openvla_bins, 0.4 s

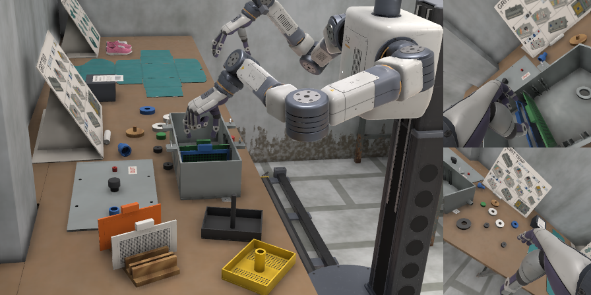R 37 -334 2090, -3 92 40, -98 5 -17, 96, tips 15 -12 123, 21 106 124, 4 106 125, -13 107 122, -28 104 102. L -56 -39 1634, -3 91 40, 99 -4 16, 34, tips 15 -13 124, 15 -81 125, 6 -43 74, -10 -40 66, -21 -39 60. Base. Camera 752, 3 -92 -40

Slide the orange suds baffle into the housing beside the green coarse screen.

128 128 128 128 128 128 255 128 128 128 128 128 128 128 128 128 128 128 128 128 128 128 103 148 65 128 112 121 92 128 128 128 128 128 128 128 128 128 128 128 128 128 128 128 128 128 128
